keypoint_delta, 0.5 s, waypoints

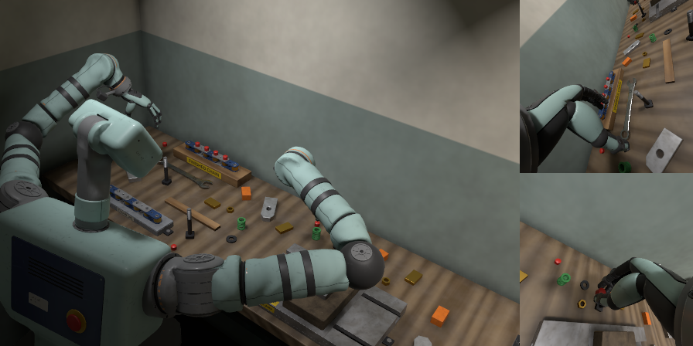R 191 817 1065, 1 100 0, 91 -1 42, 8, tips 13 29 105, 18 50 106, 3 49 106. L -317 769 1418, 0 100 0, -99 0 -12, 69, tips 12 1 104, 18 -81 105, 3 -80 105. Base. Camera 942, 2 55 84, 100 -4 0

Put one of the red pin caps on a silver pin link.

R300500548508499499487500503t500507498i499494498m500497499 L499500500497500500506500501t500500500i500500500m500500500 B500500500
